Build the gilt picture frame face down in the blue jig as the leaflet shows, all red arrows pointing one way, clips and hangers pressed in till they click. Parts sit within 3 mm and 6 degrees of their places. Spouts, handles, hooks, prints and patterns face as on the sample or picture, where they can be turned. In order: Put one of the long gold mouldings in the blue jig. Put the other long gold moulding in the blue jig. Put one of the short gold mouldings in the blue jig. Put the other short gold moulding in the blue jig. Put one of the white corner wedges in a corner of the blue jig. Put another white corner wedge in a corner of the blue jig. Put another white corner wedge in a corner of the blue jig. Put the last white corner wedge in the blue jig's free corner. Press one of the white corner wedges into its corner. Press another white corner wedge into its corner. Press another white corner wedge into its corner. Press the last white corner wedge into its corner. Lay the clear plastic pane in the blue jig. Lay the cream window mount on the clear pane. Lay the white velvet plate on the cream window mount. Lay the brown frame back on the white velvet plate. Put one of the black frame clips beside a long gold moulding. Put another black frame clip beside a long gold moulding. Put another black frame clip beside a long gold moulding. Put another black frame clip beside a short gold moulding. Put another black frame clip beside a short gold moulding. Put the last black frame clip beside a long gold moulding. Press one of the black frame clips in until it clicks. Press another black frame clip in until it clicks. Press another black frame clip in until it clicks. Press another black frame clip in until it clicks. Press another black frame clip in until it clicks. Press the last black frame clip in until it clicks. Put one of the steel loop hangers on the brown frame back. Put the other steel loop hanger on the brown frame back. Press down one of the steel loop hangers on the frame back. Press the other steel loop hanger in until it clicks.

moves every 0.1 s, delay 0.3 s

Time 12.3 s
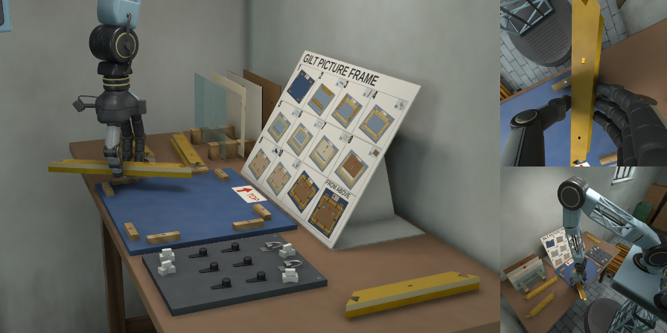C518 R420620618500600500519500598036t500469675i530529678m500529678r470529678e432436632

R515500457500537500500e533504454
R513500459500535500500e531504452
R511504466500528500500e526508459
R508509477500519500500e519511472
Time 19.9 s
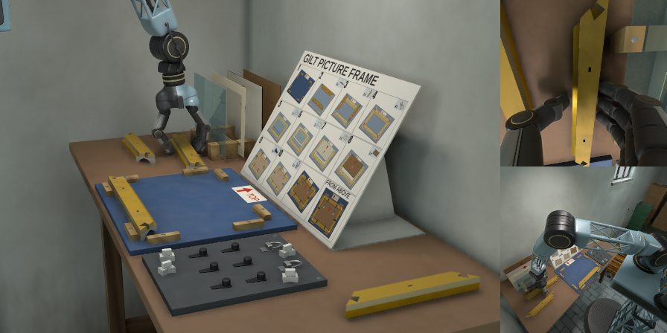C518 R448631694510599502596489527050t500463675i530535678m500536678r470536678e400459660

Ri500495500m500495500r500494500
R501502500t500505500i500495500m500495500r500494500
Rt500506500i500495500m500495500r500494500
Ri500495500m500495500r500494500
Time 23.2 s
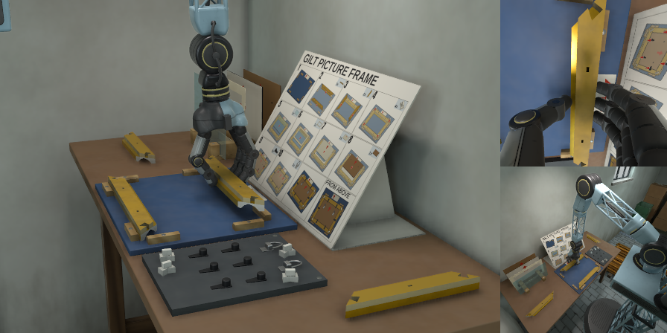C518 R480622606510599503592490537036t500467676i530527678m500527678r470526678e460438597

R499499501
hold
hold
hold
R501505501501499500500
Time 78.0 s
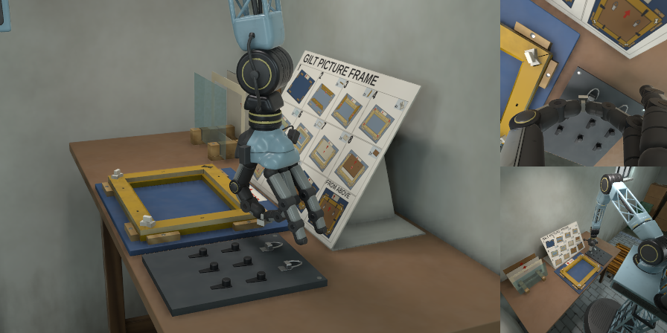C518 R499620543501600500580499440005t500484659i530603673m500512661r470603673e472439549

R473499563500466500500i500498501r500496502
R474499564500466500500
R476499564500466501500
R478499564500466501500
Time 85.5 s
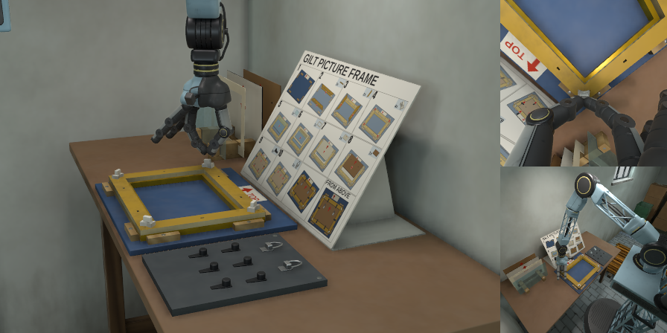C518 R468616639500600500408500540000t500488675i530626656m500509677r470623659e458438601

R499503500m500494498
R499504501m500492497
R499504500m500490496
R500506499t500503499m500489495
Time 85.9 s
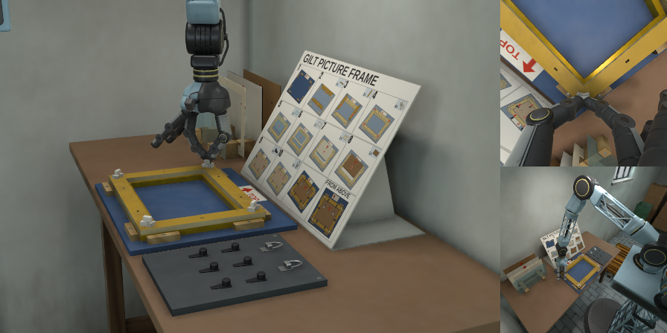C518 R468618639500600500408499540000t500488675i530626656m500509676r470623659e458440602

R501509499t500504499m500489495
R501513499t500505499m500495498
R502517499t500505499m500496499
R501519500t500504499m500497499
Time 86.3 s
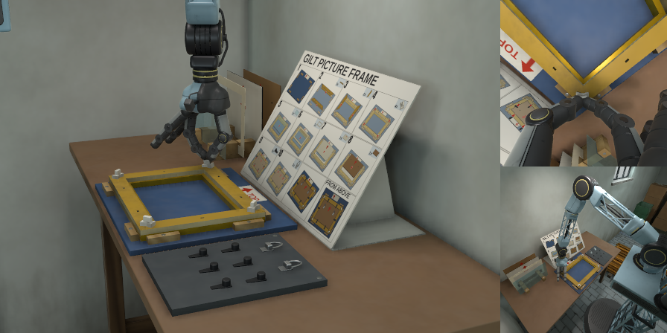C518 R467619639500600500408500540000t500488675i530626656m500507676r470623659e458440603

R499517500m500495500
Rm500494500
R500514500t500506499
R502514499t500508498m500494500
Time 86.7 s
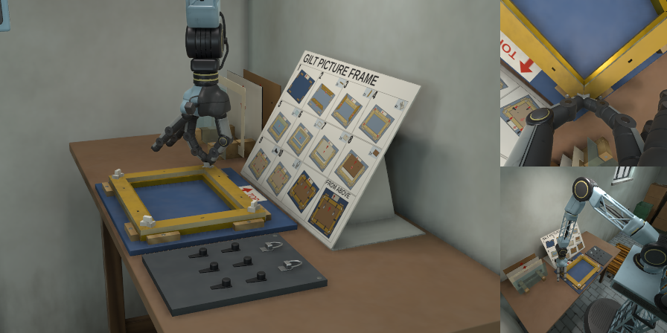C518 R468621639500600500408500540000t500489675i530626656m500507674r470623659e458442604

R501513499t500509498
R499510500t500510497
R498505501
R499498500
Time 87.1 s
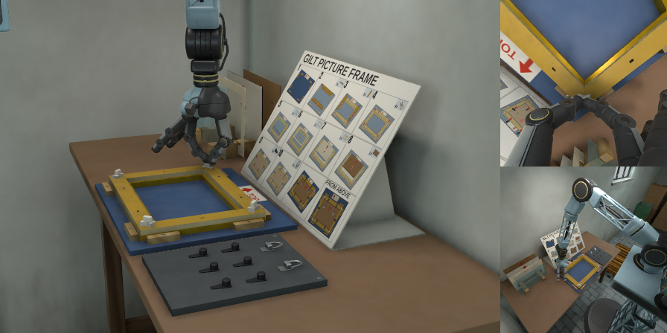C518 R468621639500600500408500540000t500488675i530626656m500507673r470623659e458442604

R499488500t500501499m500499501
R499480500
R499482500
Rr500504496
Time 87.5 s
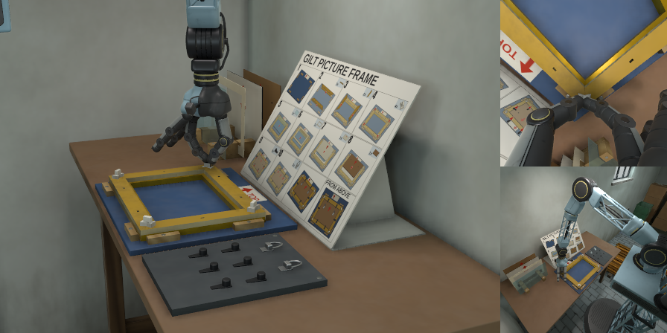C518 R468621639500600500408500540000t500489676i530626656m500507675r470623659e458442604

hold
hold
R496493498500505500500
R489488495500510500500
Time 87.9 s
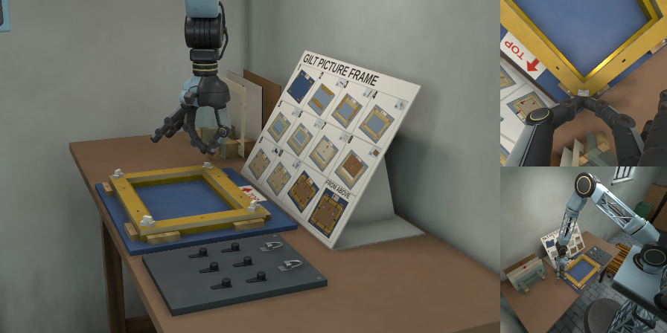C518 R468615639500600500408500540000t500488676i530626656m500508676r470623659e457437601

R477489492500520500500
R465496487500530501500
R456499485499538501500
R452500482499541500500
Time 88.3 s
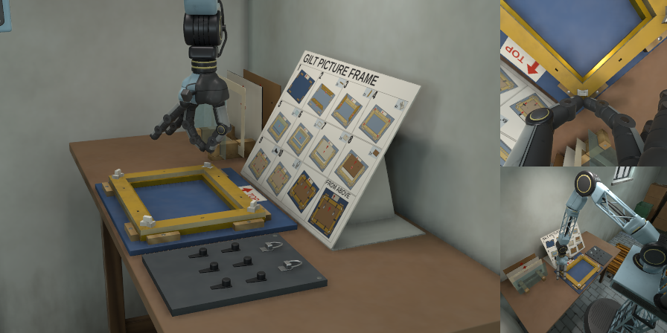C518 R466613639500600500411500546000t500488676i530626656m500508676r470623659e455434602

R451499482499542500500
R450500482499543500500
R451500481499543500500
R452500481500542500500
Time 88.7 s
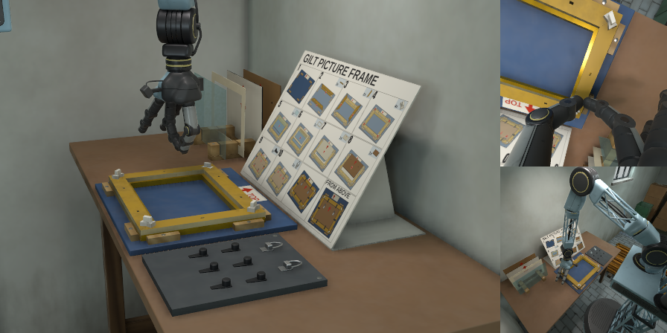C518 R450611632499600500443499582000t500488676i530626656m500508676r470623659e442428616

R455500483500539501500
R460501485499534501500
R471505489499524501500
R482509493500515500500
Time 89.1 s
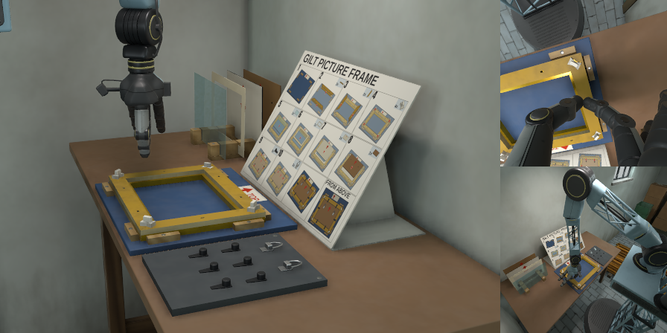C518 R430611625500600500501500600000t500488676i530626656m500508676r470623659e428426629

R492507497500507500500
hold
hold
hold
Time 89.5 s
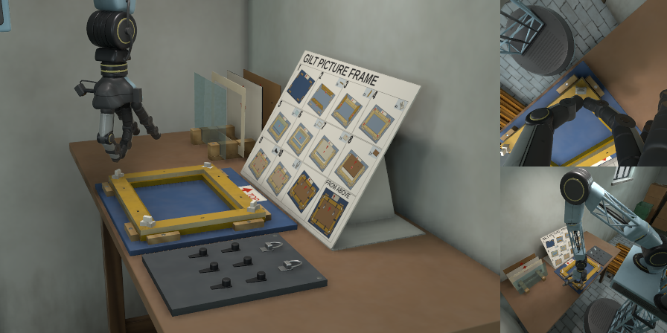C518 R417613620499600500538500592000t500488676i530626656m500508676r470623659e425429633

R500509499
R500516498
R500517499r500504496
R500512500500499500500
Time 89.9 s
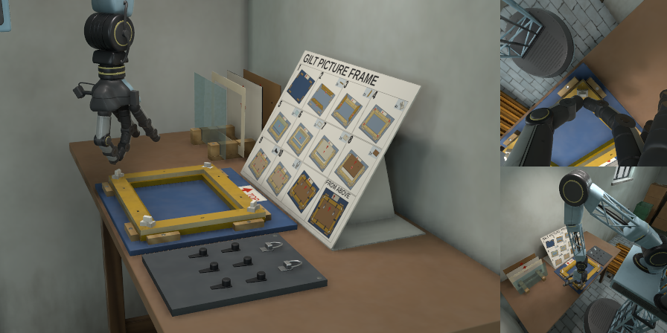C518 R417613619499600500540500592000t500488676i530626656m500508676r470623659e425429633

R500510500
R500512499t500503499m500498500
R500515500t500504499
R499516500t500505499m500498501r500504496
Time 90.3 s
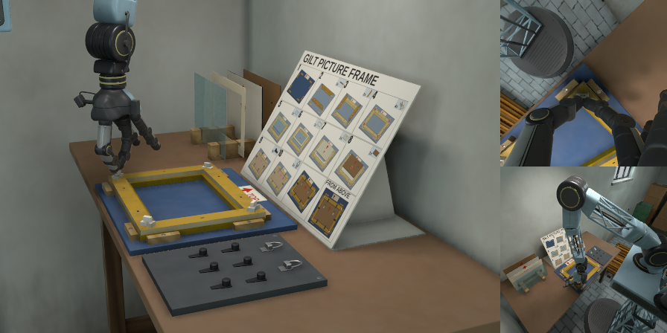C518 R417619619499600500540501592000t500488675i530626656m500508675r470623658e427435636

R500515501t500506499m500495501
R501515502t500507499m500494501
R500515500t500508499r500504496
R499515498t500509499
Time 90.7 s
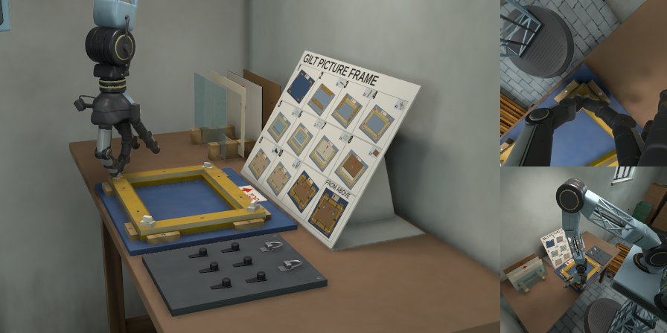C518 R417621619499600500539501592000t500488675i530626656m500507674r470623658e428438637

R500514499t500510499r500504496
R501512501
R501506502
R501499501
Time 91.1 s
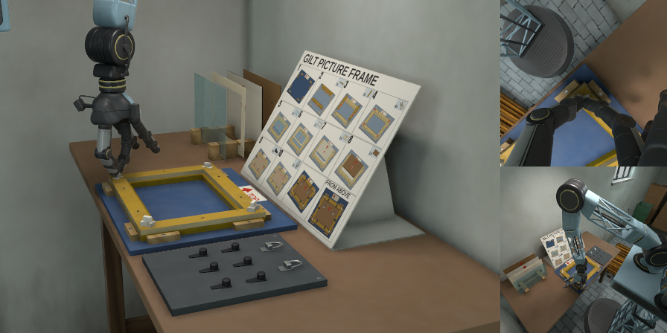C518 R417621619499600499539501592000t500489675i530626656m500507674r470624658e427438637

R501490501t500499498m500498500r500504496
R500481500m500498499
R500483499t500500498r500504496
hold
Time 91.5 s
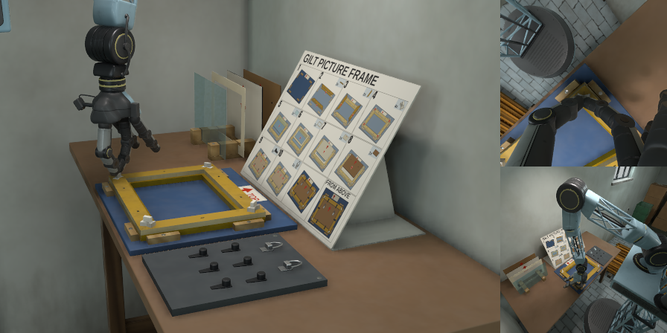C518 R417620619499600499539501592000t500490677i530626656m500508677r470624657e427437636

R500500500
hold
R500499499500501500500
R502494494500504500500
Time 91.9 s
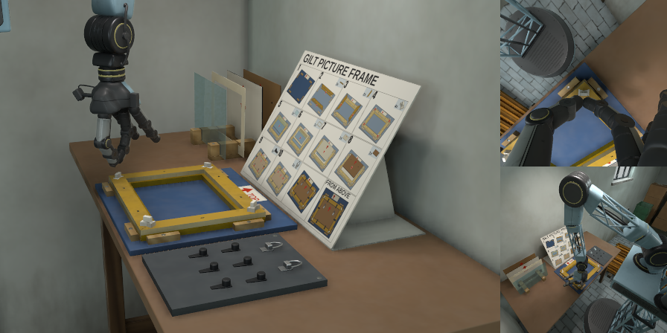C518 R417615619499600500539501592000t500487676i530626656m500508676r470626656e426431634

R505490487500508500500
R510490473500517500500
R516495460500525500500
R520499449500531500500e541503460
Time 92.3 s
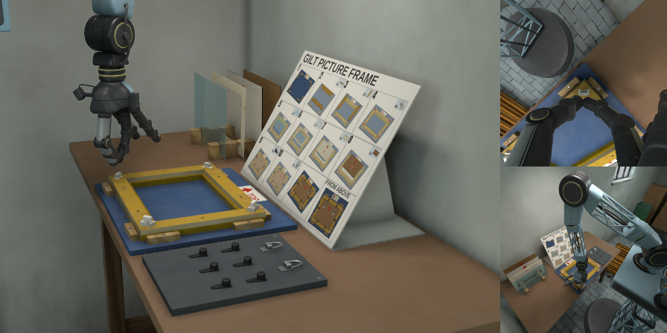C518 R417614618499600500541501591000t500487676i530626656m500508676r470626656e426430633

R522500444500534500500e538505461
R521500442500536500500e533505462
R522500442500537500500e530505461
R522500441499536500500e528505460
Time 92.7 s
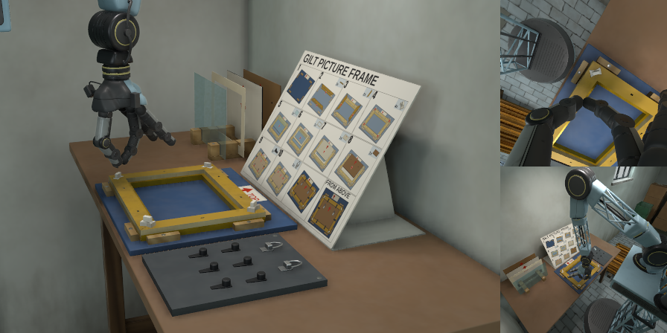C518 R423611604499600500568501574000t500487676i530626656m500508676r470626656e438428620

R523500442499536500500e526504459
R522500442499536500500e524504458
R522500443500536500500e522503456
R520500447500533500500
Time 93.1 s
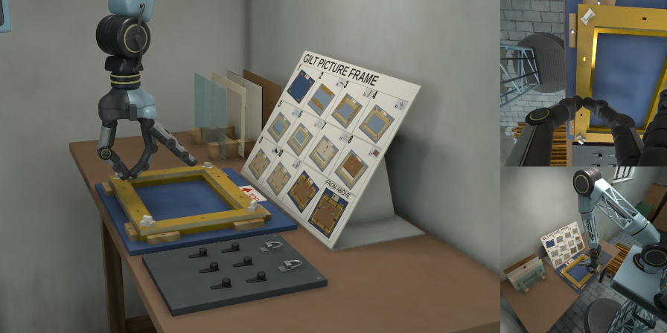C518 R432611580499600500595501531000t500487676i530626656m500508676r470626656e452430604

R517502454499529500500
R512505467499521499500
R508508480499513499500
R503506492500506500500
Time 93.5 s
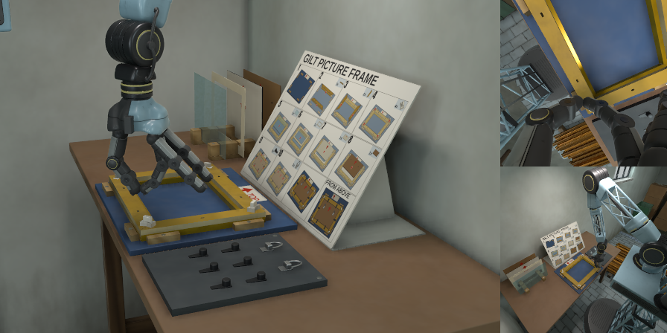C518 R441611558499600500598501481000t500487676i530626656m500508676r470626656e462431583

hold
R501500499
hold
hold
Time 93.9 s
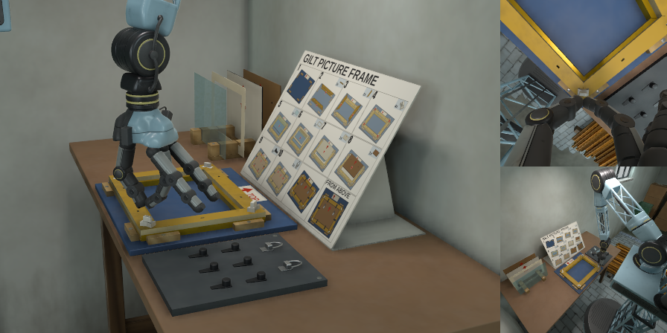C518 R445614548499600500592501460000t500487676i530626656m500508676r470626656e467433569

hold
R499508501
R499516502
R500517502
